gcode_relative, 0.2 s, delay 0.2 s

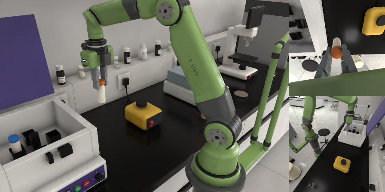R 423 96 285, 0 0 -100, 22 -98 0, 28. Camera -243 508 654, 65 -60 -47, -68 -73 0

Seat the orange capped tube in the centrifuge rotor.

G91 G1 X14.5 Y45.4 Z-0.3 A0.0 B-0.1 C4.5 S22.5
